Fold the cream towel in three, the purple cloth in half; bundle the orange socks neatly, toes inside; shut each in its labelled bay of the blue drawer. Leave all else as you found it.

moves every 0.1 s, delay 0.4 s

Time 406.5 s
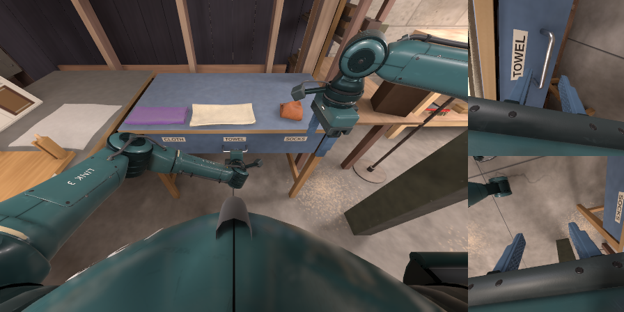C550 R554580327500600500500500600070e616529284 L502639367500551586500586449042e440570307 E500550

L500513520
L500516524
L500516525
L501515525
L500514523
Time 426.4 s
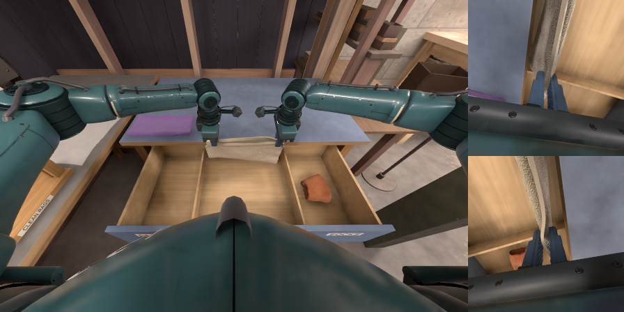C550 R540614355500598518500482598012e599546301 L482614355500599517500517401007e418549309 E500550

R500526463497500500500 L500525463497500500500
R500525462497500500500 L500524463497500500500
R501524463497500500500 L500524463497500500500
R500524462497500500500 L499525463497500500500
R500524463497500500500 L499524463497500500500
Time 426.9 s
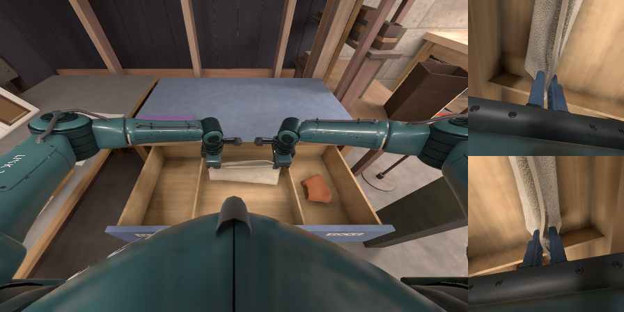C550 R540634342500599515500485599012e601555298 L482634343500599515500515401007e416558307 E500550

R500522466e503510494 L499522466497500500500
R500514478 L500514478
R500505493499500500500 L500505492
L500501500499500500500
hold
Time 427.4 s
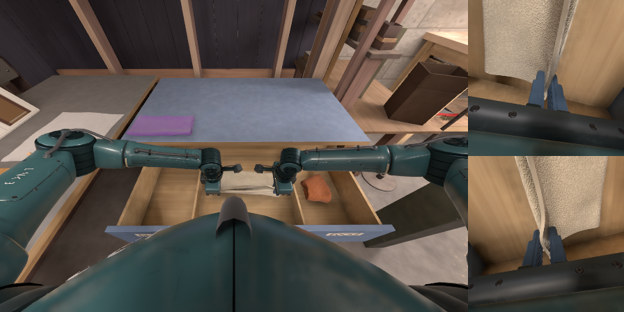C550 R540647322500600510500490600012e604561293 L482648323500600510500510400007e413567303 E500550

hold
hold
hold
hold
R500500500500500500523 L500500500500500500528
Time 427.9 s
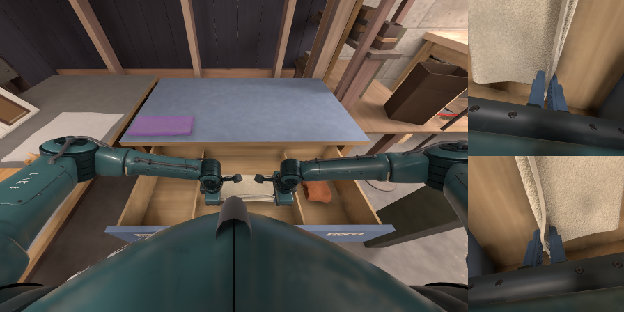C550 R540649319500600509500491600012e604562293 L482650319500600509500509400007e413568303 E500550

hold
hold
hold
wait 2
R500498492499500500500 L500497492499500500500e499496501
R500493478497500500500 L500493479497500500500
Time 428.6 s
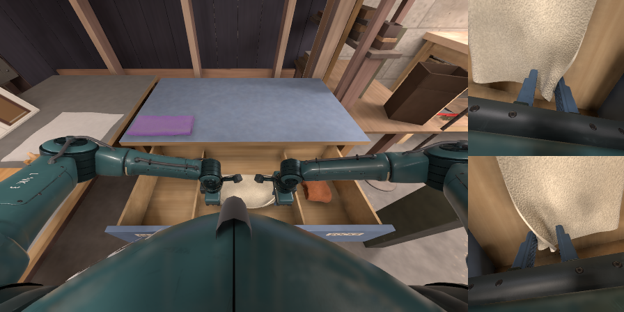C550 R540649319500600509500491600035e604562293 L482650319500600509500509400035e413568303 E500550

R500480477 L500480478
R500462490 L499462490
R499450503501500500500 L499450502501500500500
R499446508 L499446506
R495449510501500500504 L495449509501497500504e491471503
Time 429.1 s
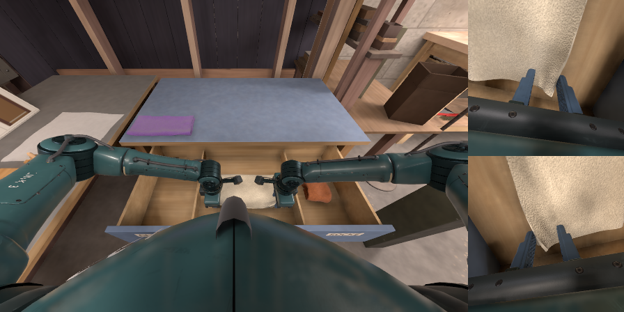C550 R540647313500600506500494600035e607560291 L482648313500600506500506400035e412566303 E500550

R488452513502500500500 L490452513502492500500e487472500
R481460514e486480516 L484461514501481499500e484479495
R477469516 L481469515500468497500e483485492
R473475518 L477475517501459496500
R469480519501500500500 L474479518501456496500
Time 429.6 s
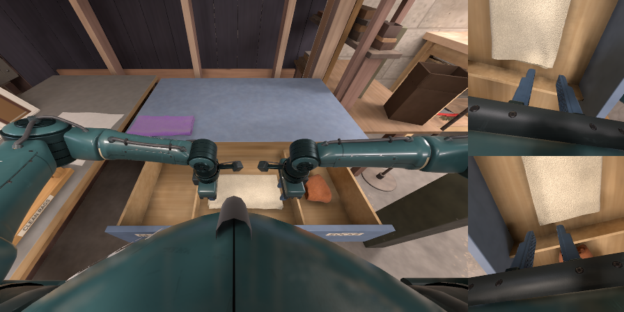C550 R538621315499600508500492600039e609548293 L481621315500600508503508400039e406552304 E500550

R467482520 L473482519501456496500
R468483521 L472483521501456497500
R471485523 L475485522500456496500
R474488524501501500500 L478487524501456496500e491494493
R477491527 L481491527501457496500e495496496
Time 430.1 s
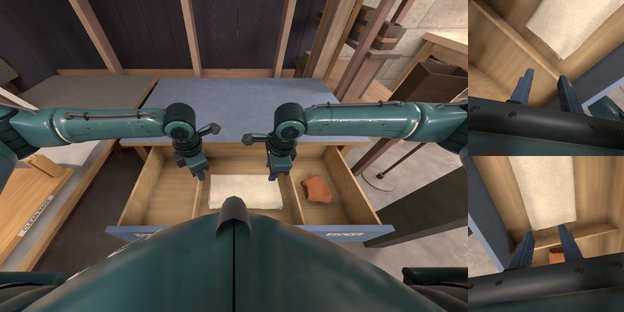C550 R524606324500600510500490600039e596542303 L469606324501600510564507424039e395546298 E500550

R481493529502500500500 L484493530502457495500e499499499
R485496532503501501500 L488496533502456494500e501501501
R489499534504502501500 L491498536503456493500e505503504
R492501536505502501500 L494502538504457492500e507502506
R495504538505501501500 L497505541504457492500e512506509
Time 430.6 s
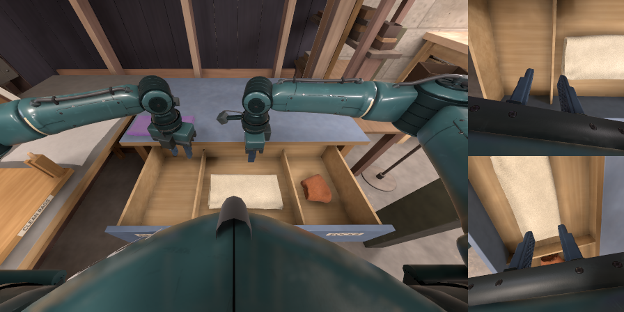C550 R510599337500599510501490599039e580540310 L456599338501599511600500496039e391545294 E500550

R498506540505501501500 L499506543504457493500e517508512
R500507540505501502500 L500507543504457493500e520505514
R501508540504502501500 L500508543504457492500
R500507541504502501500 L501508545504457492500
R500505532504501501500 L501507535503467494500
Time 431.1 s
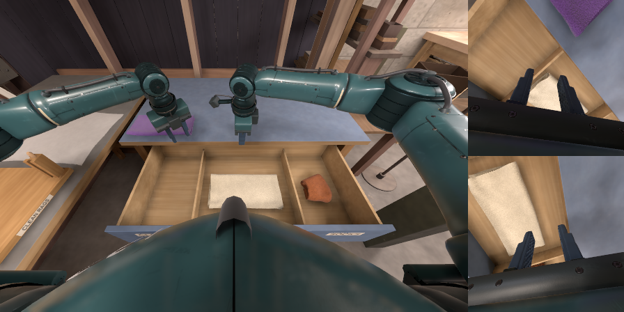C550 R505599357499598517503483598039e571541312 L452599358504598517570485570039e396547299 E500550

R501503515 L501503516502484497500
R500500503 L500500503
hold
hold
hold
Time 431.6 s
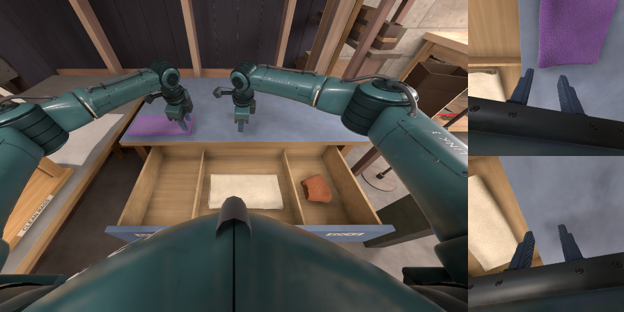C550 R505602376497597524506476597039e563544313 L452603379502597523507476597039e407549305 E500550

hold
hold
R500499500
hold
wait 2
B500501500
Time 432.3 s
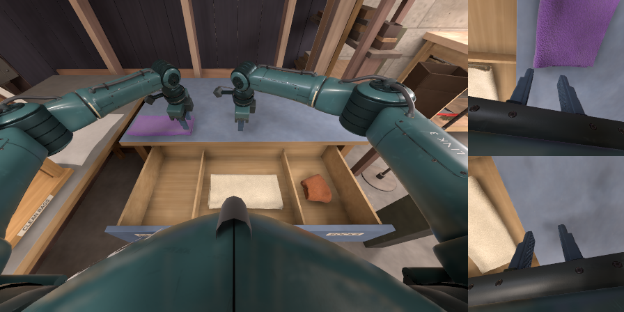C550 R505602376497597525506476597039e563544313 L452603379502597524506476597039e407550305 E500550

B500504500
B500509500
B500514500
B500519500
B500523500
B500527500
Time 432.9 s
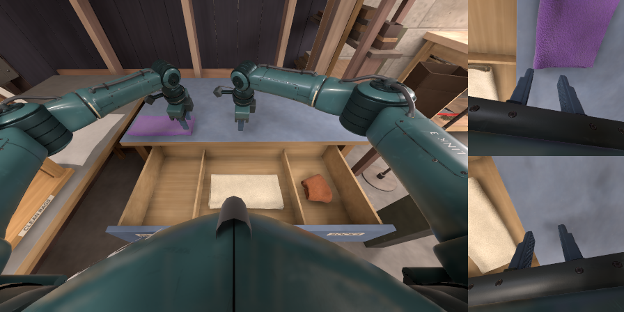C550 R505602376497597524506476597039e564543313 L452603379502597524506476597039e407550305 E500550

B500530500
B500532500
B500534500
B500536500
B500538500
